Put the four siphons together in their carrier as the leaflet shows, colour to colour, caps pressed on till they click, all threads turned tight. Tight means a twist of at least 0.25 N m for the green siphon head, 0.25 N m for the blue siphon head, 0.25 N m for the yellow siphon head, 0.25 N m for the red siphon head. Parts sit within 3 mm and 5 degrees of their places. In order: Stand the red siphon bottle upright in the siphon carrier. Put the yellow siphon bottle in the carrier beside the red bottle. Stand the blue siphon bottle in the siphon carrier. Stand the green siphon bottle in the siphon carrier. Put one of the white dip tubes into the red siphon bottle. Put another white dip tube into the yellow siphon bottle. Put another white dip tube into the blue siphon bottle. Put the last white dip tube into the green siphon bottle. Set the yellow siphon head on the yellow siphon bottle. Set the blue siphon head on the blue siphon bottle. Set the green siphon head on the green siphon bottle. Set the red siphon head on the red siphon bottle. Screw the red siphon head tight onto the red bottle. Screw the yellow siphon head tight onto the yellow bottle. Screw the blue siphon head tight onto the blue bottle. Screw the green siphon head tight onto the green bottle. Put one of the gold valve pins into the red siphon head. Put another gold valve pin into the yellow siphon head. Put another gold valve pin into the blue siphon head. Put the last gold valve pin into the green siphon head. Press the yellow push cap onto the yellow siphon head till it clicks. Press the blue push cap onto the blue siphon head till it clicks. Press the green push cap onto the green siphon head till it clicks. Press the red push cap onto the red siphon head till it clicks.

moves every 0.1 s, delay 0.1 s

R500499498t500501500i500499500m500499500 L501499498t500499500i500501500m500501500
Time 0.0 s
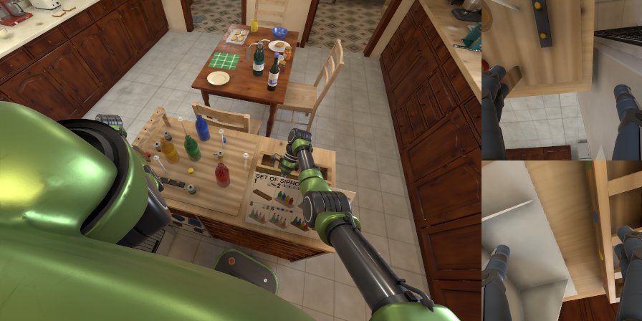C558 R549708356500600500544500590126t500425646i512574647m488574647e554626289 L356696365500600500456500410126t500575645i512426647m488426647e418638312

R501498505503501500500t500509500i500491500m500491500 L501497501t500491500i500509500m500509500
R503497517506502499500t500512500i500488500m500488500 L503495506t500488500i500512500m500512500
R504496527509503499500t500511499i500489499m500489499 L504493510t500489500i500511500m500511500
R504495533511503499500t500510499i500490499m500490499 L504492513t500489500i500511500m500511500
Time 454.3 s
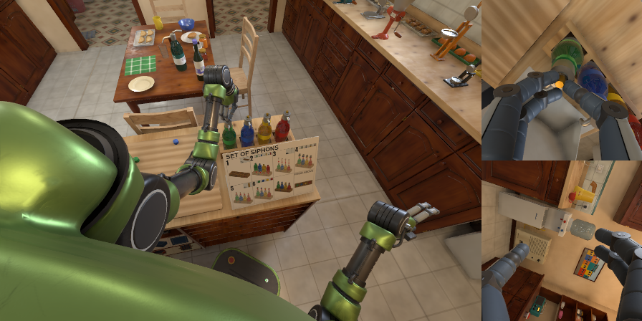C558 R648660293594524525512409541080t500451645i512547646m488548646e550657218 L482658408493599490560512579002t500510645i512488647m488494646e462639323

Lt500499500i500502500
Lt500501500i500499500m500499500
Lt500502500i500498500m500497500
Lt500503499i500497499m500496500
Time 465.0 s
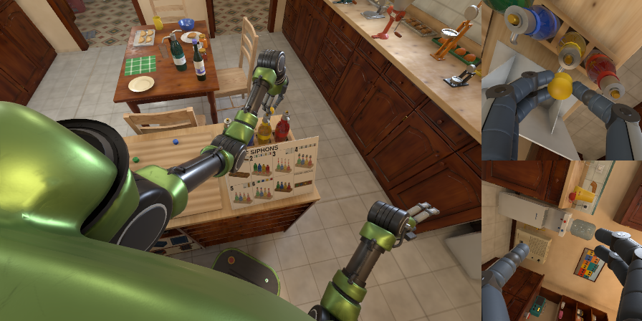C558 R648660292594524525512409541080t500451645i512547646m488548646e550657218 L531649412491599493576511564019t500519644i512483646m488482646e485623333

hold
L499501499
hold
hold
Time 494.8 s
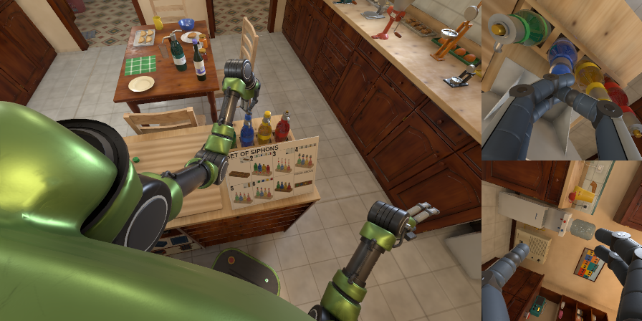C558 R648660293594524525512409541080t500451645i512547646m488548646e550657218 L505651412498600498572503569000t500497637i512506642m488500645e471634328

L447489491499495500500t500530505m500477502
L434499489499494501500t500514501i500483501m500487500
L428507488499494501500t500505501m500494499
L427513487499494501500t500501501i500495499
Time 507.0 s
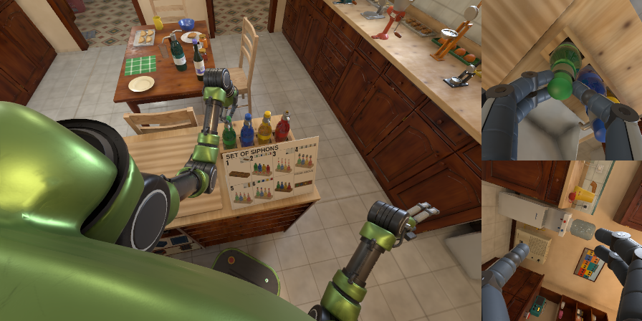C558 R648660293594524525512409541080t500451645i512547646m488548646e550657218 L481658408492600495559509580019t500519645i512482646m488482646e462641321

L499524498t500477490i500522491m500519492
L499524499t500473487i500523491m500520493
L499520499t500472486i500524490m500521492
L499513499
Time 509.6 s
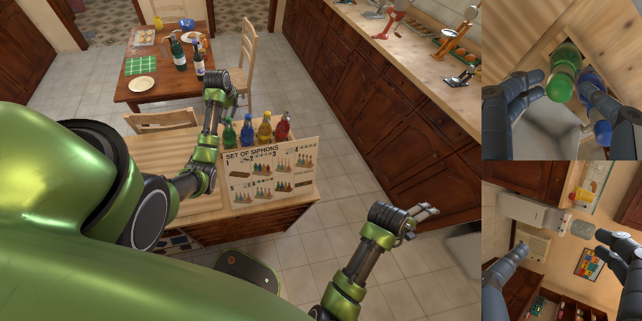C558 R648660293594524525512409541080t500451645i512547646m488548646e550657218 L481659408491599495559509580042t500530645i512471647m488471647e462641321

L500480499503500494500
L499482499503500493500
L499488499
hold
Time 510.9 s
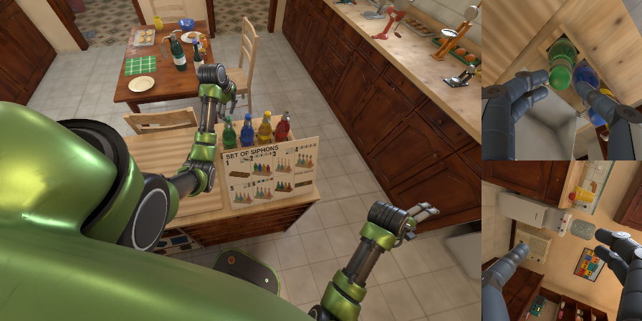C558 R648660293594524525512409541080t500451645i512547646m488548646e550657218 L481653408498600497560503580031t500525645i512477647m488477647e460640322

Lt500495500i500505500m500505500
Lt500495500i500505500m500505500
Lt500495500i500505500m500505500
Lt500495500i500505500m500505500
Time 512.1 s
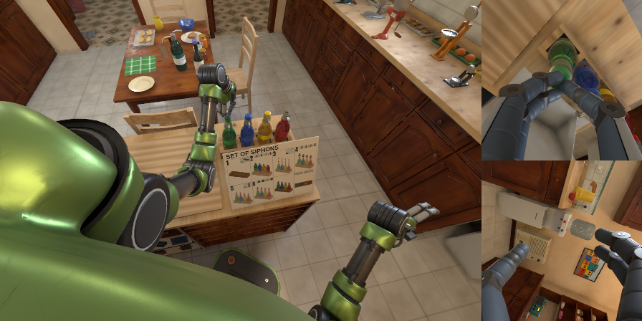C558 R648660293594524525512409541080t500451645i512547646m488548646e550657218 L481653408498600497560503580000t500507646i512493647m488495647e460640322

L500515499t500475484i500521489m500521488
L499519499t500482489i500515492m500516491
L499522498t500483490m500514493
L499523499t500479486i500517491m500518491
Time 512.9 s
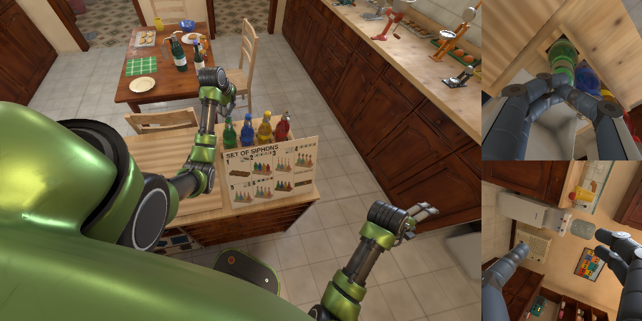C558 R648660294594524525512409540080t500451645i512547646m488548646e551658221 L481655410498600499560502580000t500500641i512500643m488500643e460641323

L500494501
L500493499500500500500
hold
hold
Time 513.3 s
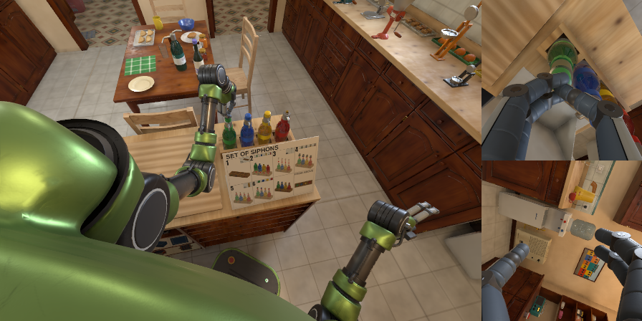C558 R648660293594524525512410541080t500451645i512547646m488548646e551657218 L481654408498600497560503580000t500500641i512500644m488501644e460640322

hold
hold
hold
L500510500t500482489i500514492m500515491
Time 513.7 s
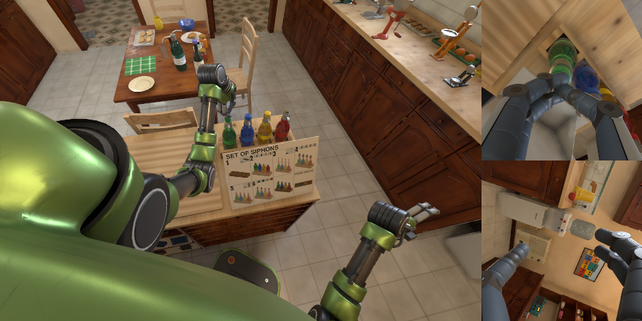C558 R648660293594524525512409541080t500451645i512547646m488548646e550657219 L481652408498600498560503580000t500500641i512500644m488501644e460641322

L500519500t500488493i500509495m500510495
L500525499t500494497i500504498m500505498
L499526498t500493496i500505498m500505498
L499527498t500484490i500513494m500513493
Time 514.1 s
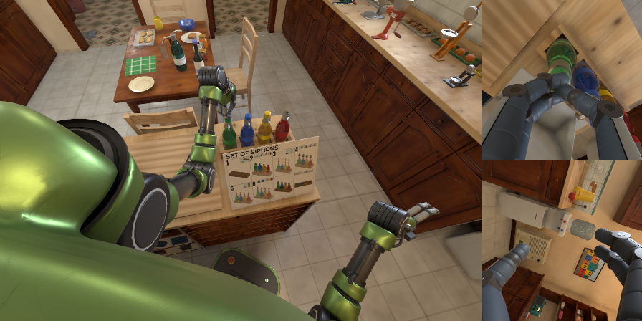C558 R648660293594524525512409541080t500451645i512547646m488548646e550657219 L481655409498600499560502580000t500500641i512500643m488501643e460641321

L499525499t500480488i500515492m500515492
L499515499i500516492m500516492
L498504499i500515493
L498497498t500483491
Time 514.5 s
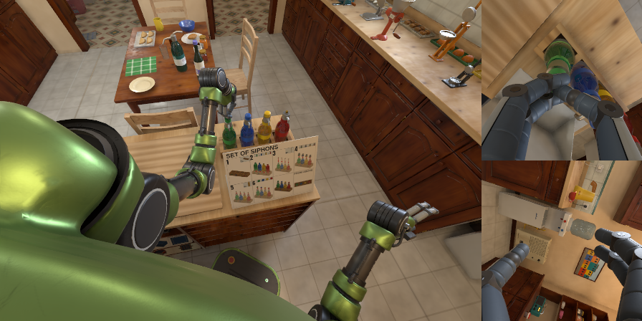C558 R648660294594524525512409540080t500451645i512547646m488548646e550658220 L481655410499600500560501580000t500498639i512501642m488502642e460641323

L498492497t500483490
L498491496
Lt500482488
hold
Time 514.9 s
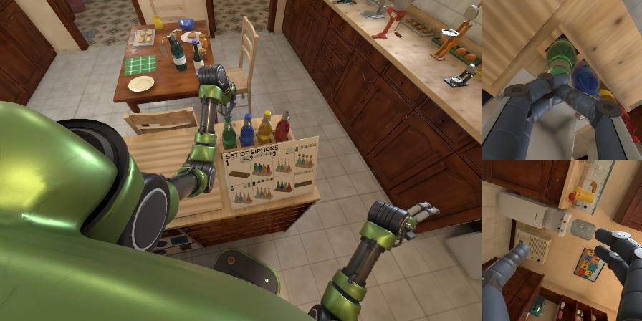C558 R648660293594524525512410541080t500451645i512547646m488548646e551657218 L481654408498600498560503580000t500498640i512501643m488502643e460641321

hold
hold
hold
hold
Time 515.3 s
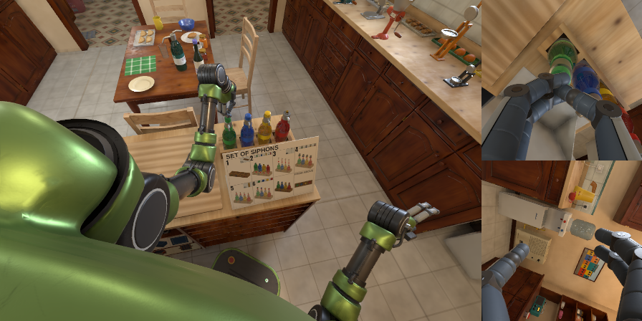C558 R648660293594524525512409541080t500451645i512547646m488548646e550657218 L481653408498600498560503580000t500498640i512501643m488502643e460641322

L500511499t500484490i500513493m500513493
L500521499t500490494i500508496m500508496
L500528499t500495497i500503498m500504498
L499531498i500504498
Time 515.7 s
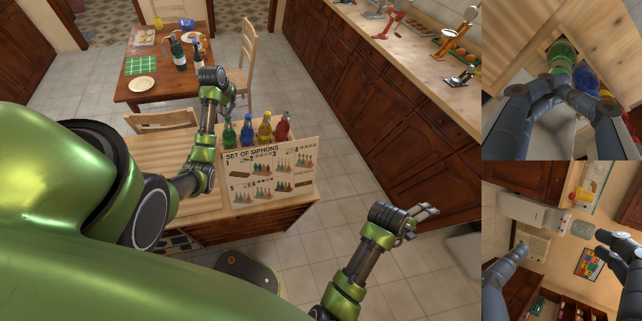C558 R648660293594524525512409541080t500451645i512547646m488548646e550658219 L481655409498600499560502580000t500498640i512501643m488502643e460641321

L499532499t500485491i500512494m500512494
L499530499t500483489i500514493m500514493
L499517499t500482490m500514493
L499504499t500483491i500514494
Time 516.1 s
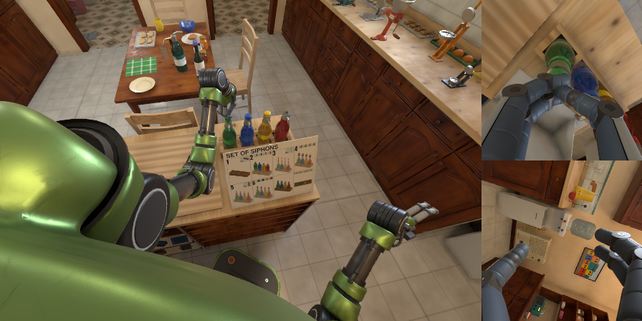C558 R648660294594524525512409540080t500451645i512547646m488548646e551658221 L481656411499600501560500580000t500497638i512501641m488503641e460642323

L498496498t500484492
L498491497m500514493
L498491497t500484490
hold
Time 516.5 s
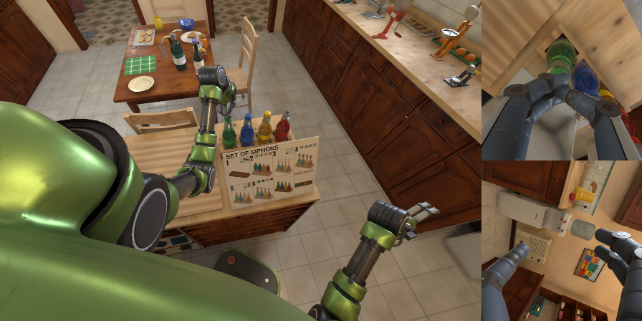C558 R648660293594524525512410541080t500451645i512547646m488548646e551657218 L481654408498600497560503580000t500497640i512501643m488503643e460641321

L499494497i500515492
L500497498
hold
hold
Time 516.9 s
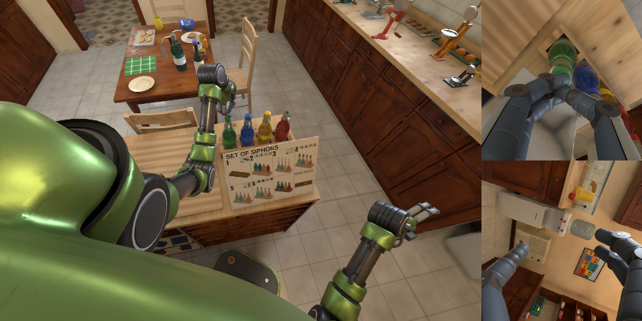C558 R648660293594524525512409541080t500451645i512547646m488548646e550657219 L481652408498600498560503580000t500497640i512501643m488503643e460641322

hold
L500488499i500514492
L499476499500501500500t500494495i500504497m500504497
L496466501501504503500t500515502i500486502m500485502
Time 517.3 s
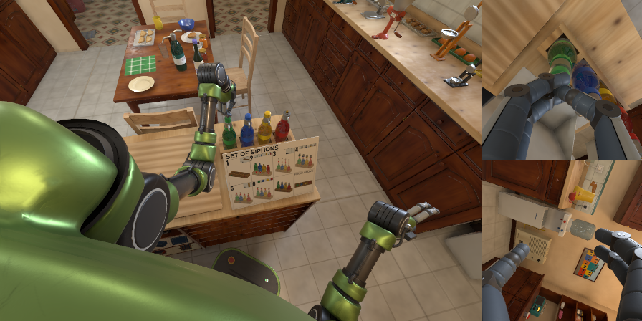C558 R648660293594524525512409541080t500451645i512547646m488548646e550657218 L481651408498600498560503580000t500497640i512501643m488503643e460640322

L491465504501508506500t500524504i500473504m500478504
L485473507502513510500t500529505m500472504
L481482510502517512500i500481503
L478491511502520514500m500488501
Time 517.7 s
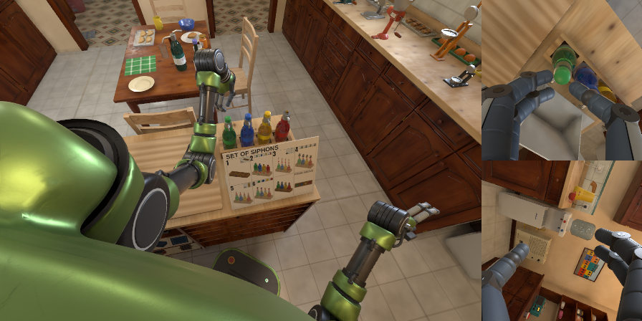C558 R648660293594524525512409541080t500451645i512547646m488548646e550657218 L478641410491600500567506574025t500522644i512478647m488480646e461636328

L477495512502521514500t500504501i500497500
L477498513503521514500t500501501m500499500
L478498514503521514500
L479500514503521514500
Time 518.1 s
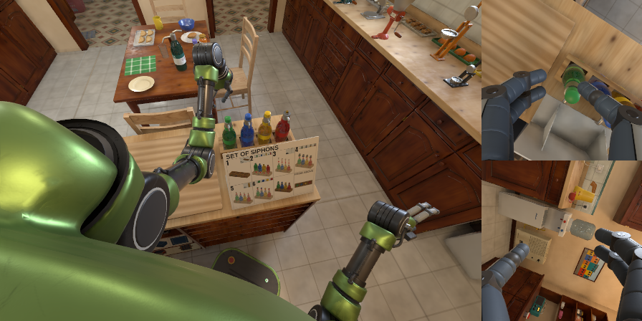C558 R648660293594524525512409541080t500451645i512547646m488548646e550657218 L470640414476597506580516557038t500528645i512473647m488473647e460633331

L479500514502521514500t500499500i500501499m500501500
L480500515502522514500
L480500515502522514500
L481500515502522513500
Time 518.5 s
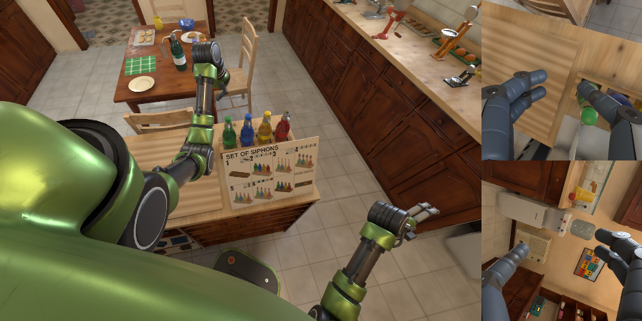C558 R648660293594524525512409541080t500451645i512547646m488548646e550657218 L463640420464592515588529537036t500528645i512474646m488474647e460632333

L482501514502522513500
L484501514502522513500
L485502515502522513500
L485501515501522512500
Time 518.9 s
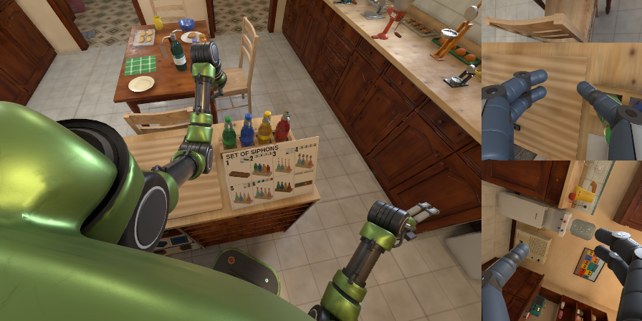C558 R648660293594524525512409541080t500451645i512547646m488548646e550657218 L457640425456586527590541516036t500527645i512474646m488474647e459631334

L486502514501522512500
L486502514500523512500
L488503513500523512500
L489503513500523511500
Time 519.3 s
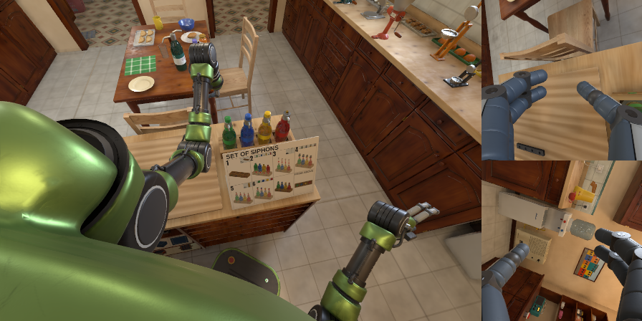C558 R648660293594524525512409541080t500451645i512547646m488548646e550657218 L452641430453579539585553494036t500527645i512474646m488474647e458630334

L490504512499523511500
L491505512499523511500
L491506511499523511500
L492506510498523511500
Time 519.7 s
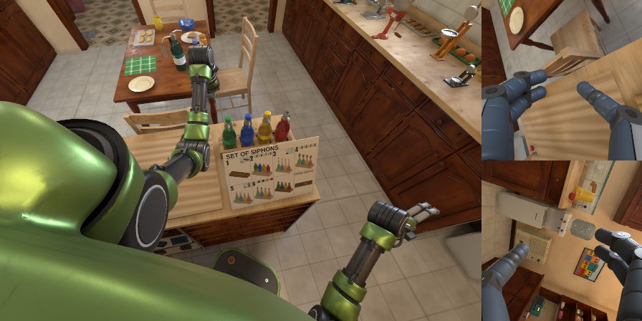C558 R648660293594524525512409541080t500451645i512547646m488548646e550657218 L449643435455574550573563473036t500527645i512474646m488474647e457630335

L493507509498523511500
L494507508497523510500
L495508507497523510500
L495509506497523509500
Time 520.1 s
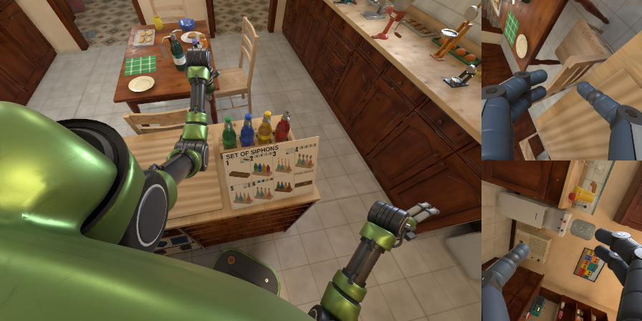C558 R648660293594524525512409541080t500451645i512547646m488548646e550657218 L447645439461570559555569454036t500527645i512474646m488474647e455630335

L495510505497523509500
L496510503496524509500
L496511502495524509500
L497512500495524509500
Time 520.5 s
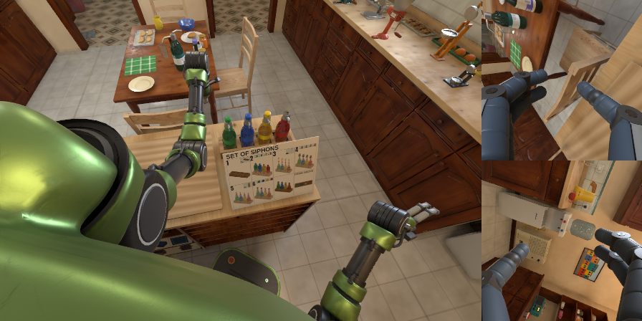C558 R648660293594524525512409541080t500451645i512547646m488548646e551657218 L446648441471569566534572439036t500527645i512474646m488474647e454630335

L496513499495523509500
L497514498494523509500
L497514497494523508500
L497515495493523508500
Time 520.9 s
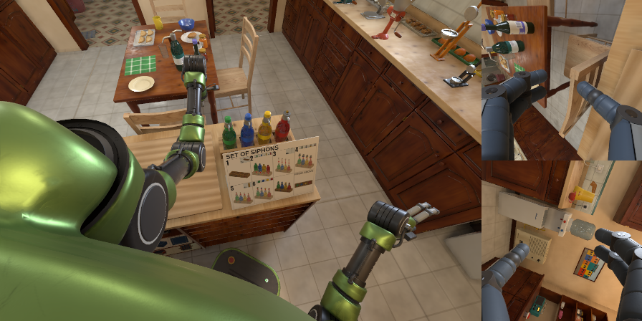C558 R648660293594524525512409541080t500451645i512547646m488548646e551657218 L445653441481571568509570429036t500527645i512474646m488474647e453630334

L496514494493522507500
L497511495495516505500
L498506496497509503500
hold
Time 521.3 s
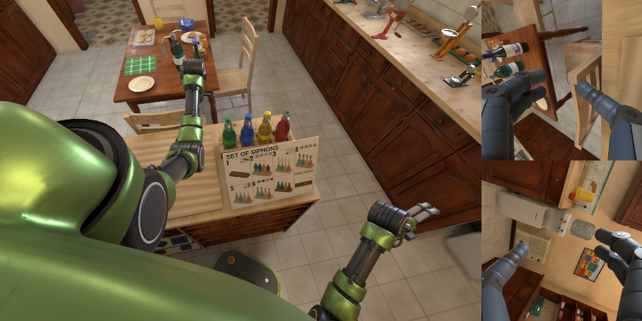C558 R648660293594524525512409541080t500451645i512547646m488548646e551657218 L444658440491575566488565425036t500527645i512474646m488474647e452631334

hold
hold
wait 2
L499504496497507502500
L497510493495514505500
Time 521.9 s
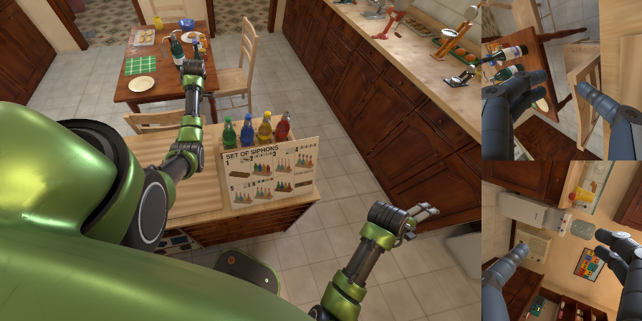C558 R648660293594524525512409541080t500451645i512547646m488548646e551657218 L444658440492575565486564425036t500527645i512474646m488474647e452631334

L495514490493520506500
L495517488491522507500
L494517486490522507500
L494518485490522506500
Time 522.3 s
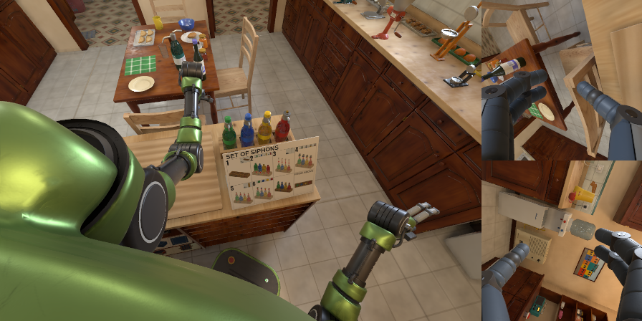C558 R648660293594524525512409541080t500451645i512547646m488548646e551657218 L443662438499579561469558424036t500527645i512474646m488474647e451631333

L493518483489522506500
L492518482489522506500
L492517480489522506500
L491517479488522505500
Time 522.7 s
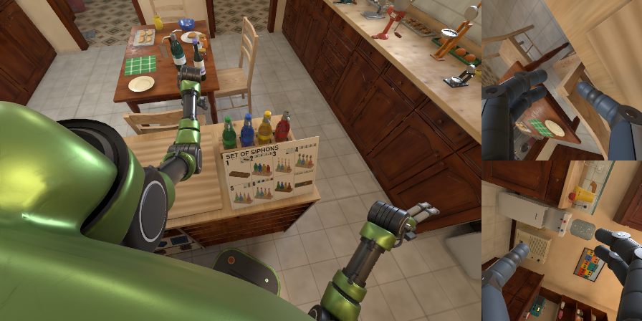C558 R648660293594524525512409541080t500451645i512547646m488548646e551657218 L441669433507586550447546429036t500527645i512474646m488474647e450632333

L490517478488522505500
L489517477487522505500
L488516476486521505500
L487515474486521505500
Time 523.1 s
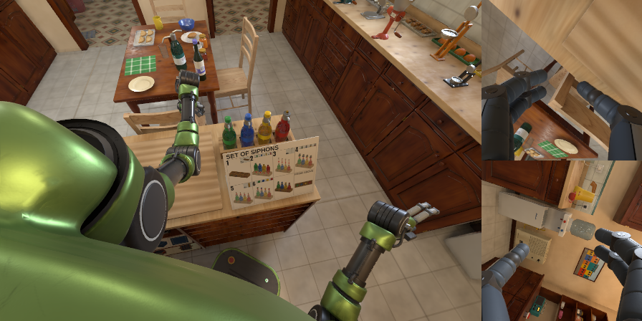C558 R648660293594524525512409541080t500451645i512547646m488548646e551657218 L438675426513593536428534439036t500527645i512474646m488474647e449633332

L486514473486520505500
L485514472485520504500
L485513472485520504500
L484512471484520504500
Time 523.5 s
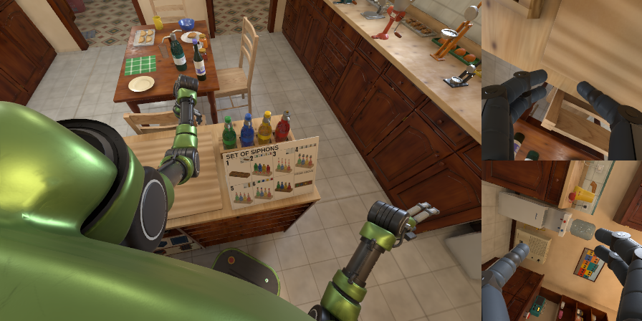C558 R648660293594524525512409541080t500451645i512547646m488548646e551657218 L434680417514597517414521453036t500527645i512474646m488474647e448634330

L483511471484520504500
L482510470483519504500
L481509470483519503500
L480508469483518503500
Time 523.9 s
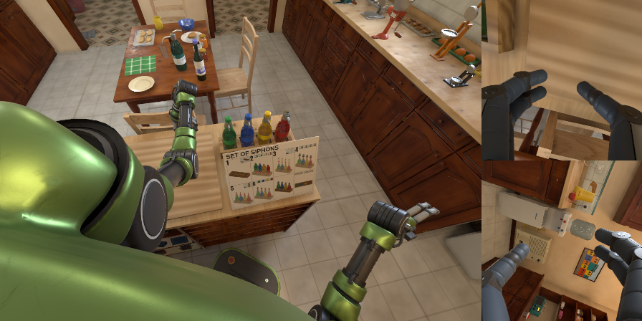C558 R648660293594524525512409541080t500451645i512547646m488548646e551657218 L428684408512599496405510471036t500527645i512474646m488474647e447635329

L480506469482518503500
L479504469482518503500
L479503470481517503500
L478502470481517502500
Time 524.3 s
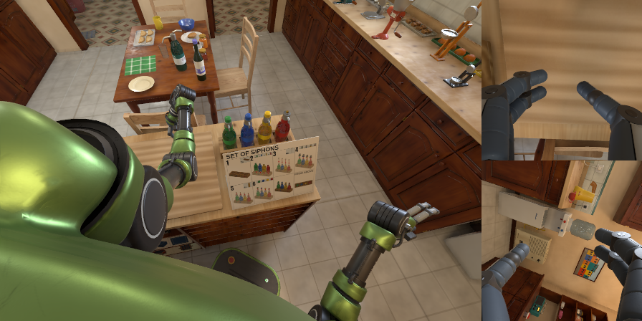C558 R648660293594524525512409541080t500451645i512547646m488548646e551657218 L422687398506597475401503489036t500527645i512474646m488474647e446636327

L478500470481516502500
L478499470481516502500
L477498470480516502500
L477497471480516502500
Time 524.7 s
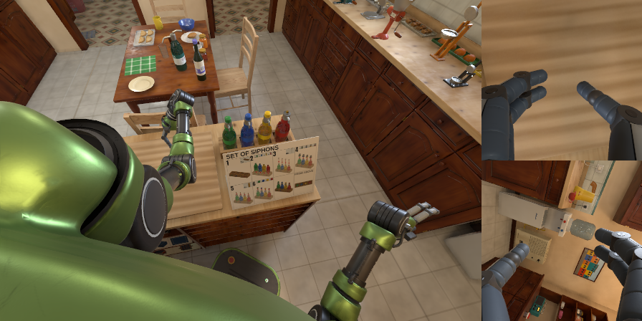C558 R648660293594524525512409541080t500451645i512547646m488548646e551657218 L414687388497589455400501507036t500527645i512474646m488474647e445638326

L477495472479515502500
L477494473479514502500
L477493474478514502500
L477492475478514502500
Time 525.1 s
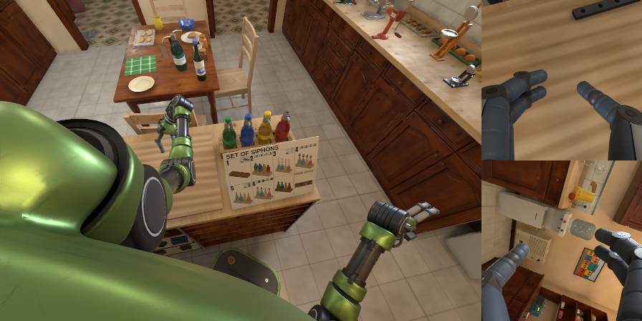C558 R648660293594524525512409541080t500451645i512547646m488548646e551657218 L407686379487576437403503524036t500527645i512474646m488474647e444639324

L477491476478513502500
L478490477479513502500
L479490480479512501500
L481491482481511501500
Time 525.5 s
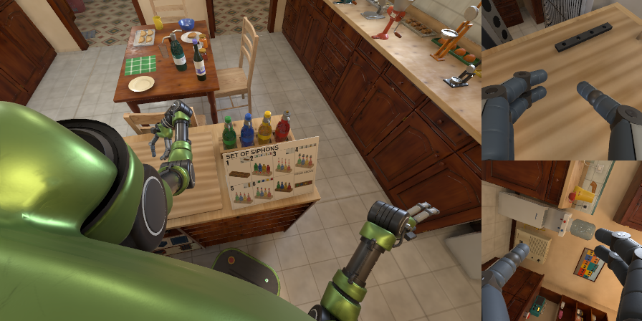C558 R648660293594524525512409541080t500451645i512547646m488548646e551657218 L399683371475559423407509537036t500527645i512474646m488474647e443640322

L485494485484509501500
L489497488487507501500
L493499493
hold
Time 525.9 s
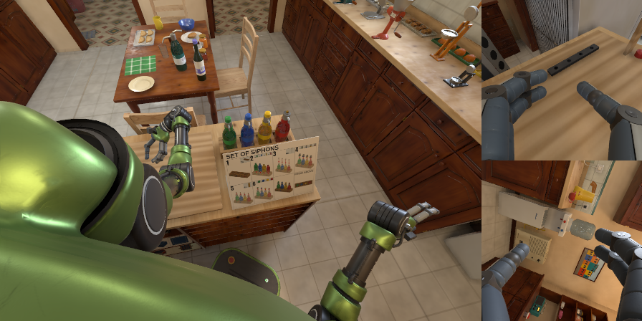C558 R648660293594524525512409541080t500451645i512547646m488548646e551657218 L393681366466543416412516544036t500527645i512474646m488474647e443642320

hold
L500499498499500500500
hold
hold
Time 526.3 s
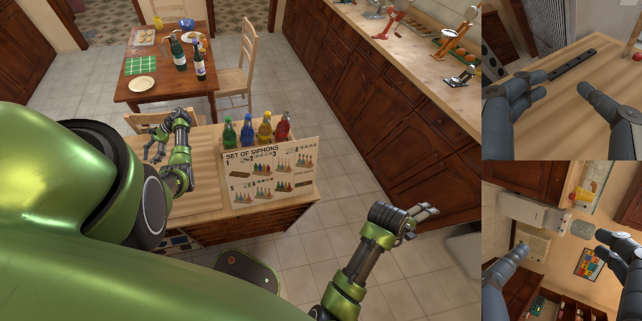C558 R648660293594524525512409541080t500451645i512547646m488548646e551657218 L392681365464540416413517545036t500527645i512474646m488474647e443642320

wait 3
L501499499
hold
hold
B498503500
B493511500
L499500498 B485522500
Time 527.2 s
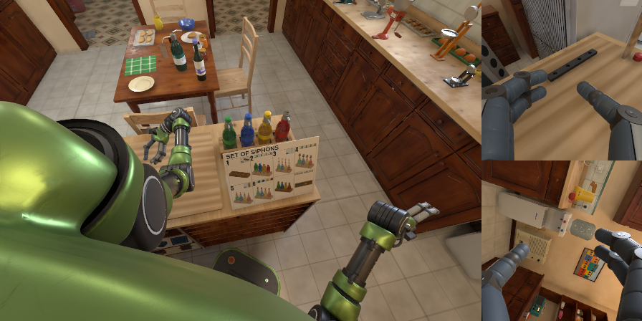C558 R648660293594524525512410541080t500451645i512547646m488548646e550657218 L392680365464539415413517545036t500527645i512474646m488474647e443641320

B477533500
B472541500
B468547500
B466550500
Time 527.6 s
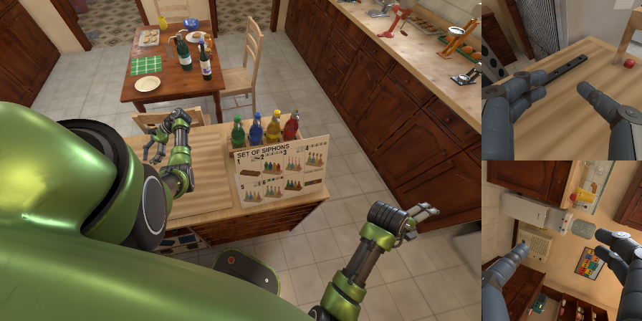C558 R647660292594524525512409541080t500451645i512547646m488548646e548657218 L391680364464539415413517545036t500527645i512474646m488474647e441642319

B466549500
B469545500
B473539500
B479531500
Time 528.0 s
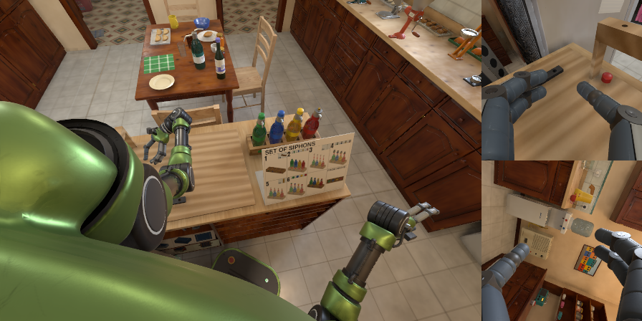C558 R649660293594524525512409541080t500451645i512547646m488548646e552657219 L393681365464539415413518545036t500527645i512474646m488474647e445642320

B486521500
B494510500
hold
hold
